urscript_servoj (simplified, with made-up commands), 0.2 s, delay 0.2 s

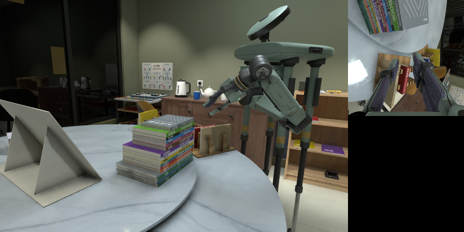R joints -83 76 50 94 63 100 -40, 661 217 223, 34 -67 -67, 20 -64 74, 30. Torso joints 599. Base. Camera 1203 956 379, -44 -88 -21, -90 45 1
servoj([-1.4466, 1.3184, 0.8650, 1.6464, 1.1011, 1.7398, -0.6951])
rq_move(192)
set_torso([0.599])
set_base([0.000, 0.000, 0.0000])

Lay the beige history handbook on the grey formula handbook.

servoj([-1.5506, 1.4804, 1.0154, 1.8861, 1.0869, 1.7349, -0.7097])
set_torso([0.600])
